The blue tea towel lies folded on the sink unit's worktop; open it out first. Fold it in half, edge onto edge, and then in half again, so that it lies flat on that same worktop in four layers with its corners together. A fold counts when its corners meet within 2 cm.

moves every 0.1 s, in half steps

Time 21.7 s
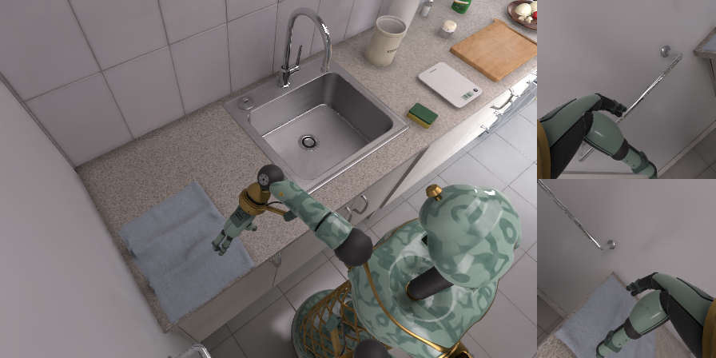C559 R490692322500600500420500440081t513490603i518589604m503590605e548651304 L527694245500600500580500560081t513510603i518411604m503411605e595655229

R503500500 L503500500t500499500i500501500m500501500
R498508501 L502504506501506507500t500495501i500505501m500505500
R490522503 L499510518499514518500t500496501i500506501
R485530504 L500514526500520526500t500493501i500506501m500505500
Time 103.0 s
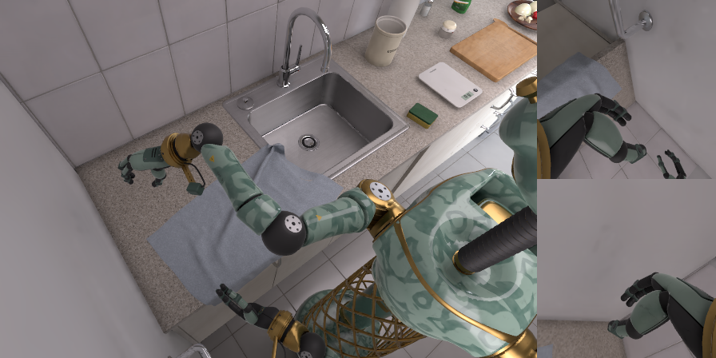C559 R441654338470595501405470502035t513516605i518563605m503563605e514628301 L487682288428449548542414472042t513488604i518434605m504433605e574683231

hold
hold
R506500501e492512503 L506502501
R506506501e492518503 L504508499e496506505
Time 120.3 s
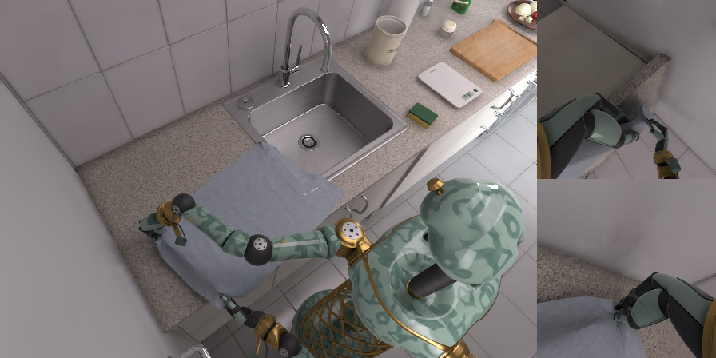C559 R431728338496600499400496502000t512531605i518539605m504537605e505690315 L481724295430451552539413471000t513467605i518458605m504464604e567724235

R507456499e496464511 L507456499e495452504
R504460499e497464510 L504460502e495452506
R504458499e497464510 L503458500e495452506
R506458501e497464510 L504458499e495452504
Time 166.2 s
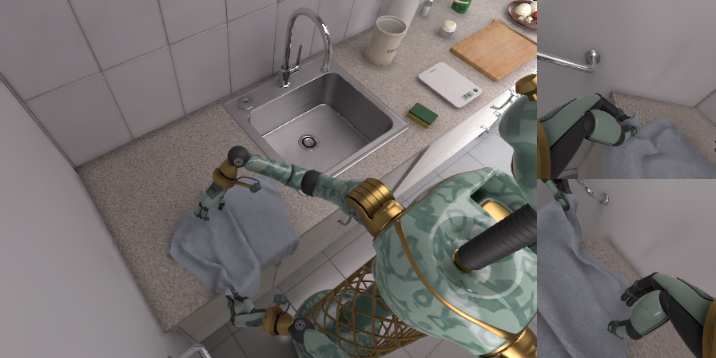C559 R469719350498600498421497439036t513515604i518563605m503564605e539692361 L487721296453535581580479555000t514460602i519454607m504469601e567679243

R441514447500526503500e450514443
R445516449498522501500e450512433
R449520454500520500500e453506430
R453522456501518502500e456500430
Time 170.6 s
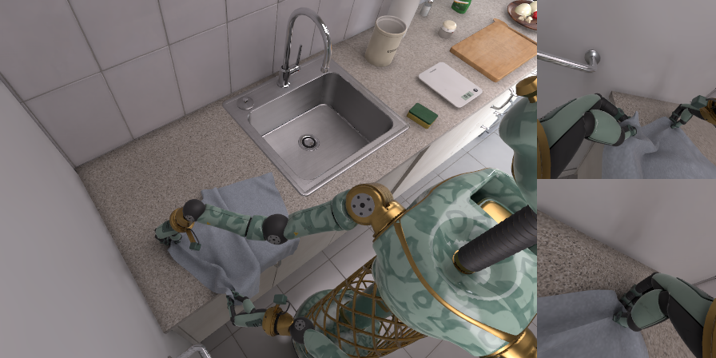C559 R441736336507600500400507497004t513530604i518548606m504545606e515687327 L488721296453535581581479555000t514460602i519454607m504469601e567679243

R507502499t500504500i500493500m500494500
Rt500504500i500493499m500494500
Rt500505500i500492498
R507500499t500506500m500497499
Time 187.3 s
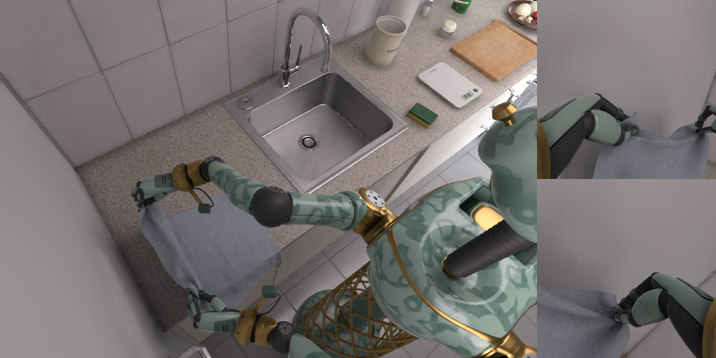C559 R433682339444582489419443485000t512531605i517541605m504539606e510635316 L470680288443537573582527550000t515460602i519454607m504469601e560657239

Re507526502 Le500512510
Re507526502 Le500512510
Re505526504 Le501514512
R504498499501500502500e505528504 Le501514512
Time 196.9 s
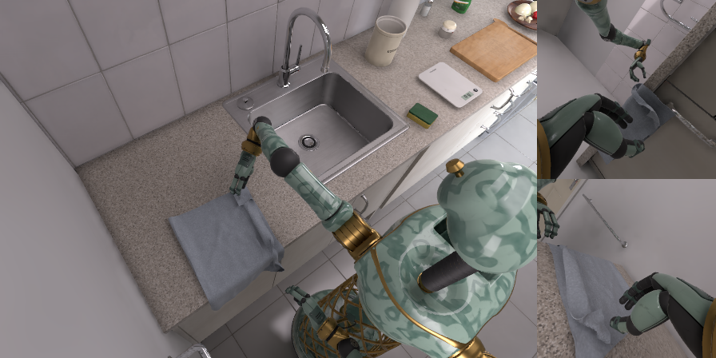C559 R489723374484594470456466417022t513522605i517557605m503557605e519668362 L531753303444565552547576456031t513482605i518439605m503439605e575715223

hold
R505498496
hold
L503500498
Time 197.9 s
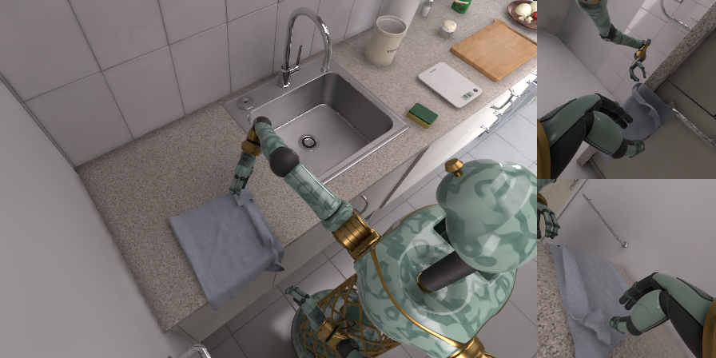C559 R489723374484594471456467417023t513521605i517557605m503557605e518668361 L531753303444565552547576456031t513482605i518439605m503439605e575715223

R503498488526498488500t500484500i500517500m500517500
R502500483530498487500t500482500i500518500m500518500
R502500483529498485500
R503500485529498485500
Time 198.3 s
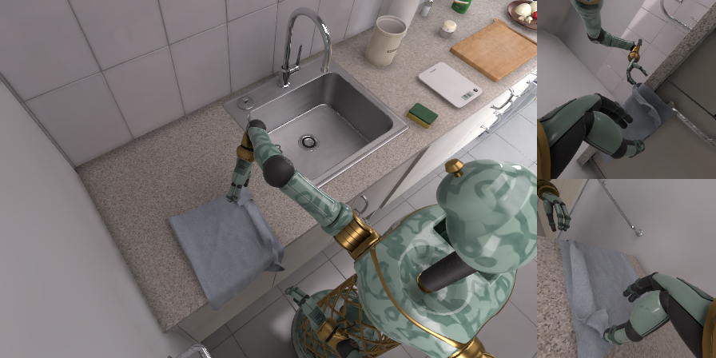C559 R489723371496600492455491411058t513504605i517575605m503575605e514662351 L530753303444565552547576456031t513482605i518439605m503439605e575715223

R502500486527498486500
R502500486527498486500
R502500486529498485500
R502500486530498487500
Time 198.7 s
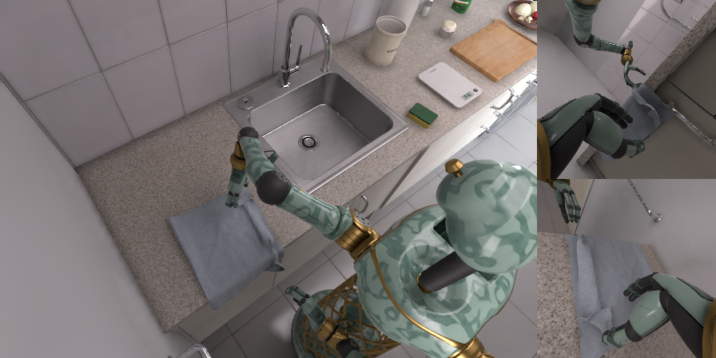C559 R489723369507599514457516411061t513502605i517576605m503576605e511659339 L531753303444565552547576456031t513482605i518439605m503439605e575715223

R502502483530498487500
R503504485529498485500
R503508488527498486500
R502516493520500490500
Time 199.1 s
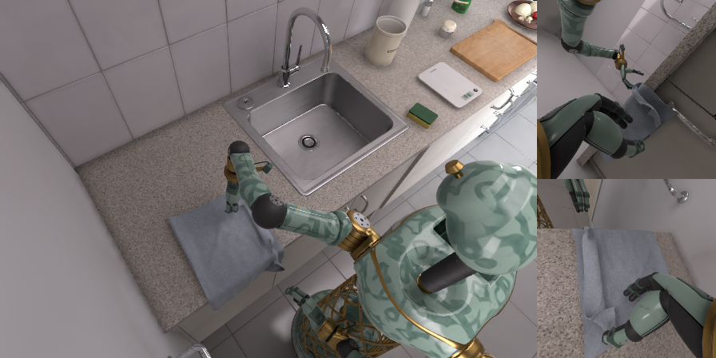C559 R489725366516592535461539417061t513502605i517576605m503576605e509661326 L531753303444565552547576456031t513482605i518439605m503439605e575715223

R502522496511500494500
R504530499506500498500
R506532501
R504520499
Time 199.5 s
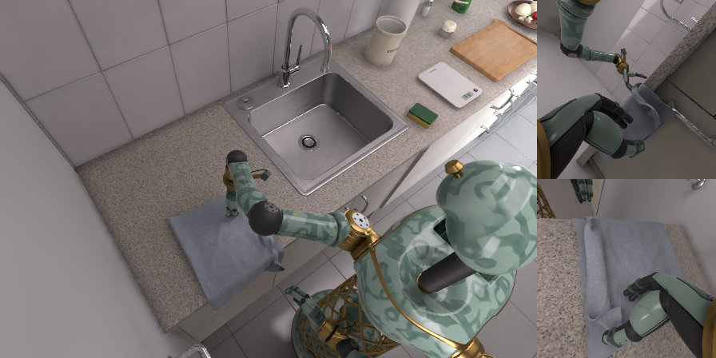C559 R489731367518590539461543418061t513502605i517576605m503576605e507665323 L530753303444565552547576456031t513482605i518439605m503439605e575715223

hold
hold
hold
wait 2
R502500499
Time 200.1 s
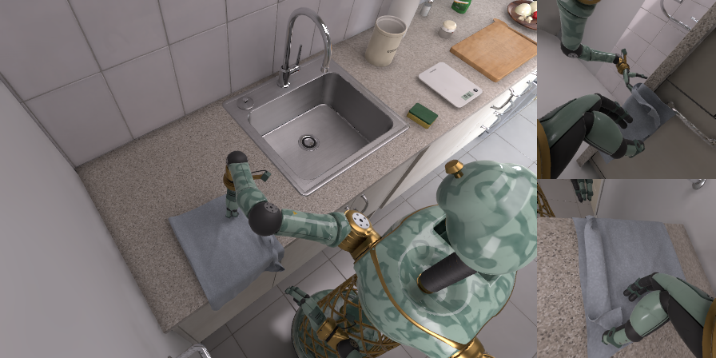C559 R489731366518590539461543418061t513502605i517576605m503576605e507665323 L531753303444565552547576456031t513482605i518439605m503439605e575715223

hold
hold
hold
R509500511498500501500
R514502522498498501500
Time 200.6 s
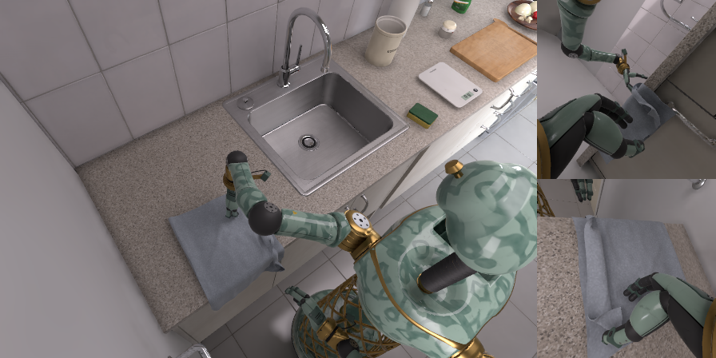C559 R489731367518591538461542418061t513502605i517576605m503576605e507665324 L530753303444565552547576456031t513482605i518439605m503439605e575715223

R515502526
R515498526
R515492526
R515488526500500500500
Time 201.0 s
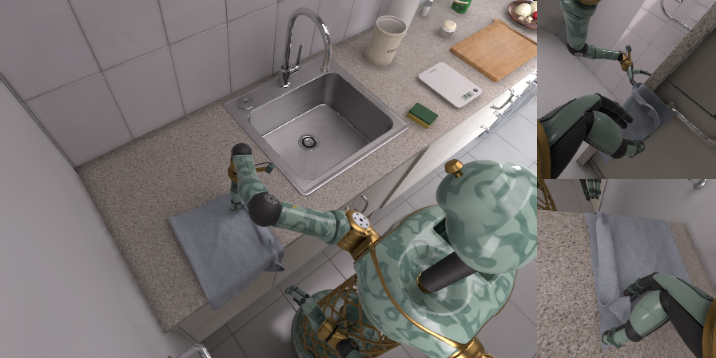C559 R492731373517591538462542418061t513502605i517576605m503576605e507665329 L531753303444565552547576456031t513482605i518439605m503439605e575715223

R514486527
R515486529
R517490532
R517494532
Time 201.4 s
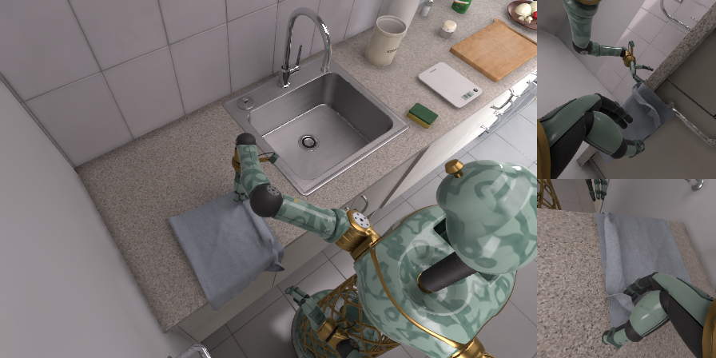C559 R495728380518591538462542417061t513502605i517576605m503576605e508665335 L531753303444565552547576456031t513482605i518439605m503439605e575715223

R516502531
R515508529
R514512525
R512514519
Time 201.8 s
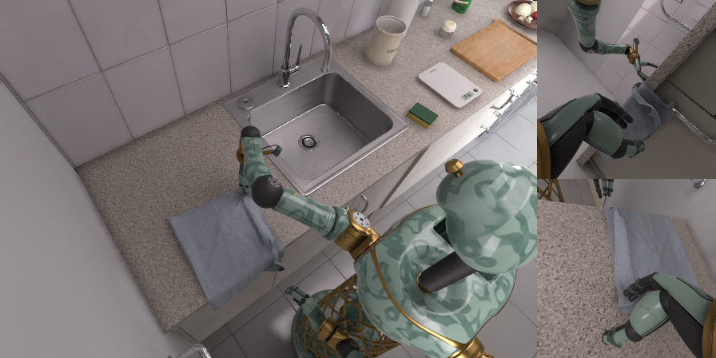C559 R497730386518591538462542417061t513502605i517576605m503576605e508666340 L531753303444565552547576456031t513482605i518439605m503439605e575715223

R509512511
R506508505
R504502502
hold
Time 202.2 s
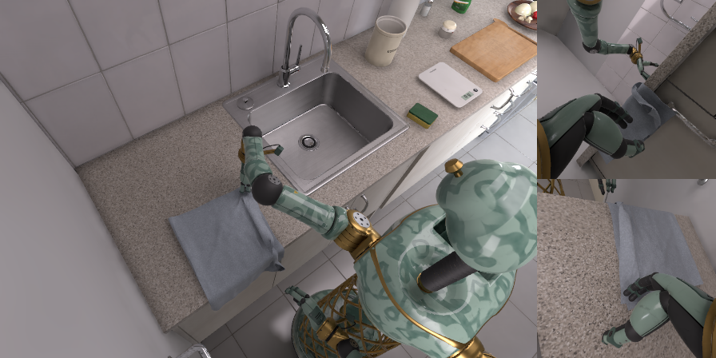C559 R498732388518591538462542418061t513502605i517576605m503576605e508667342 L531753303444565552547576456031t513482605i518439605m503439605e575715223

hold
R504500499
R504498499 L503500500502500499500
R504488499 L500496500503494490500
R503476498 L499494498502488483500
R498472494 L499494498503486478500
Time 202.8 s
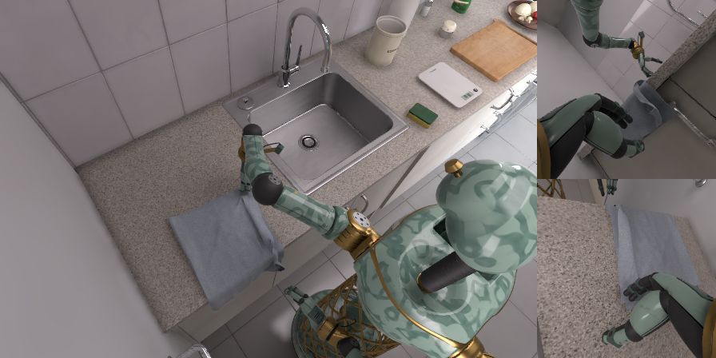C559 R498729388518591538462542418061t513502605i517576605m503576605e509666342 L530753303446568550554573459031t513482605i518439605m503439605e575714223

R492476486498502501500 L499492498506486478500
R482484474492508506500e505486496 L498492497513488477500
R472492461485514509500 L498494497521488478500
R466498453481518512500 L499496496525490480500
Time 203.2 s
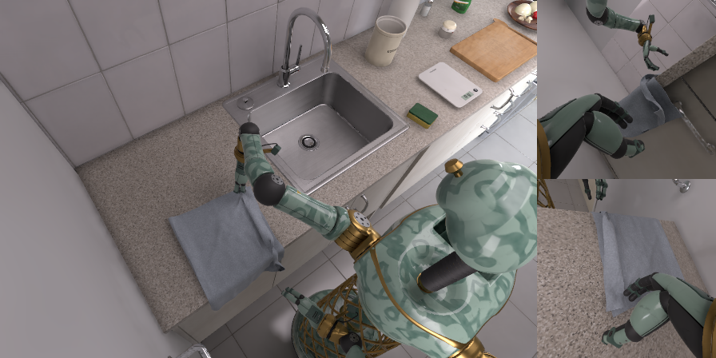C559 R494726384516593533457537418061t513502605i517576605m503576605e509663340 L529752302453572551568566470031t513482605i518439605m503439605e574713223

R459500448481518515500 L499496496525490480500e514516495
R457502445479518516500 L499494496524490479500
R457502445478518514500 L499494496525490480500
R459504448480518513500 L499496496525490480500
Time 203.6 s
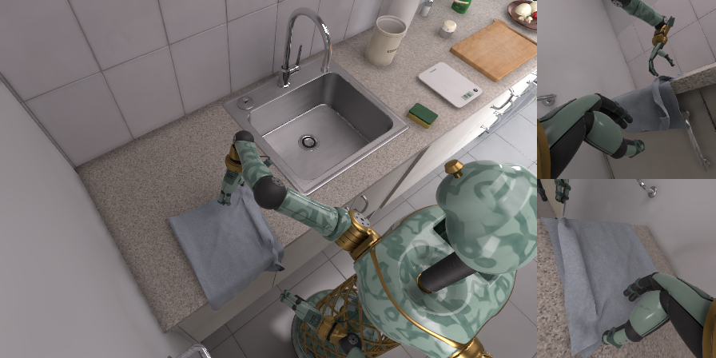C559 R483726370509598515441518421061t513502605i517576605m503576605e509662337 L529750302460567562581557490031t513482605i518439605m503439605e577716221

R462508454483518514500 L499496496525490480500
R464514460484514512500 L500494497524490479500
R465518464487510510500 L500494497524490479500
R471522472489510509500 L499496496525490480500
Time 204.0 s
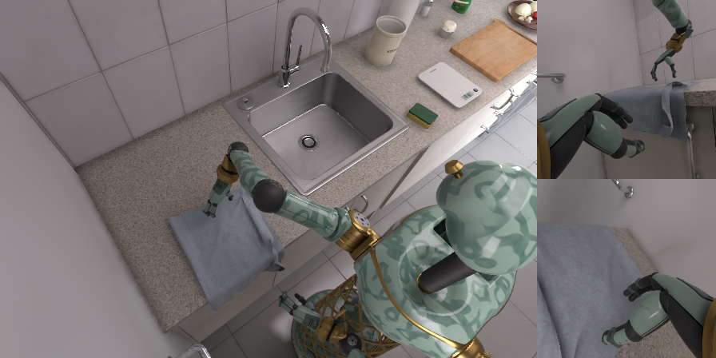C559 R474730361502600503432504426061t513502605i517576605m503576605e509663335 L528749301466561572590544506031t513482605i518439605m503439605e579718221

R477526480491510507500 L498494494525490480500
R486526485 L499494496527492479500
R493524491 L499492496525492480500
R499514496 L500496497516494488500
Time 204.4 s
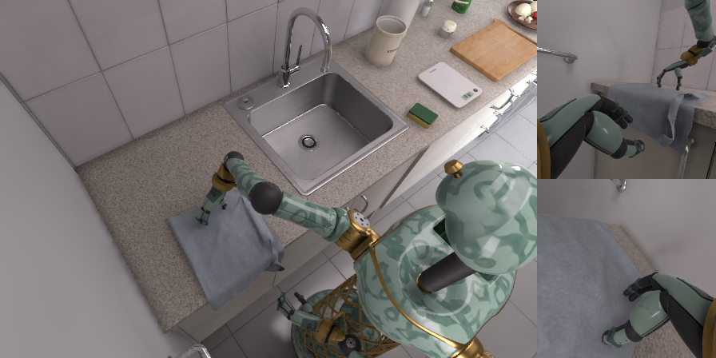C559 R470735357499600499429499430061t513502605i517576605m503576605e508666336 L527748301469551581594527519031t513482605i518439605m503439605e581719220

hold
hold
hold
R503500500
R502502499
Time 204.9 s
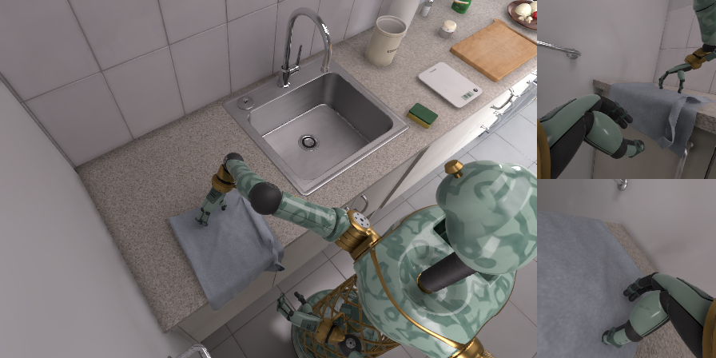C559 R469736357499600499429498429061t513502605i517576605m503576605e507666336 L527747301469549581595524521031t513482605i518439605m503439605e582720220

R503504498
R504504499
R504504499t500502500i500498500m500499500
Rt501506500i500495500m500497500
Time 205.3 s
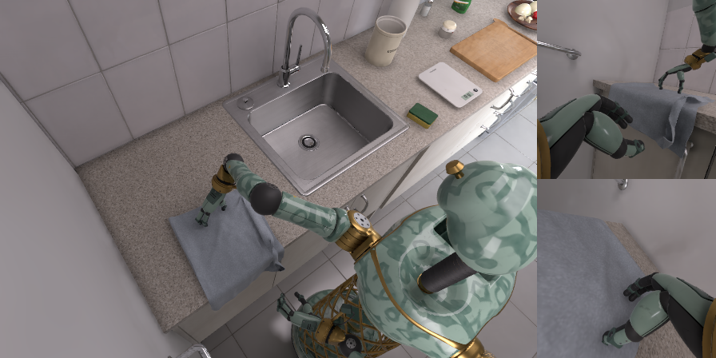C559 R469736357499600499429499429061t512502605i517575605m503576605e507666336 L527747301469549581595525521031t513482605i518439605m503439605e582720220

Rt501511500i500492500m500496500
Rm500495500
Rt501508500
Ri500498500m500496500
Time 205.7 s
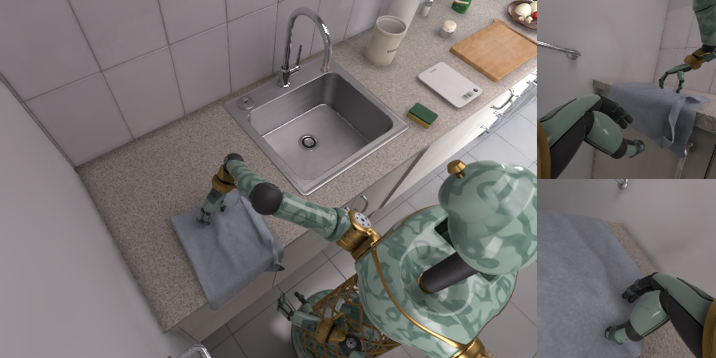C559 R470736357499600499429499429049t512508605i517568605m503571605e507666336 L527747301469549581595525521031t513482605i518439605m503439605e581720220

Rt501503500
Ri500499500m500497500
R500504503
R491504507t500502500
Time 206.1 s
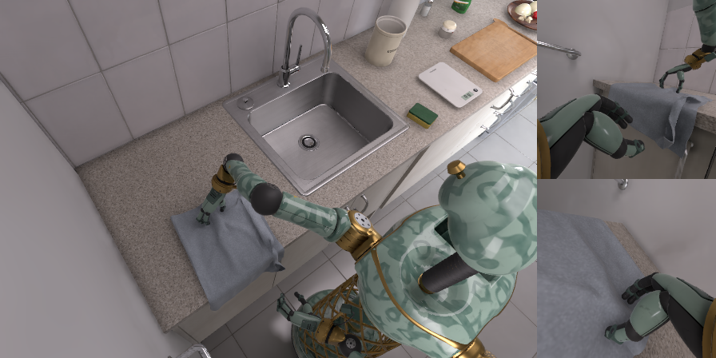C559 R469736357499600499429499429047t513508605i517567605m503569605e507667336 L527747301469549581595525521031t513482605i518439605m503439605e581720220

R481502515498502501500
R476504518m500499500
R476504518t499501500
R478504520m500499500
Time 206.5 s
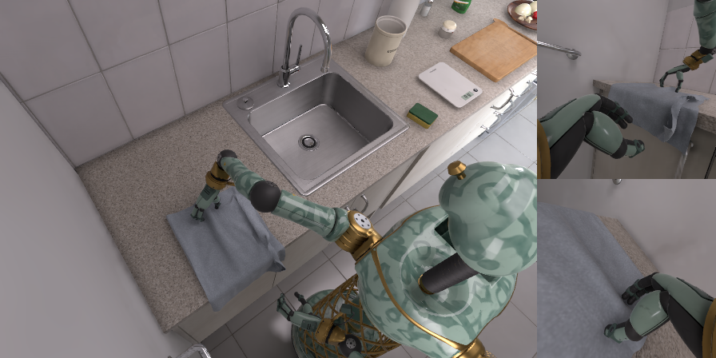C559 R464736360499600499429499430045t514509605i517567605m503568605e507670340 L527747301469549581595525521031t513482605i518439605m503439605e581720220

R478504520
R476504518500502503500
R476504518
R476504518
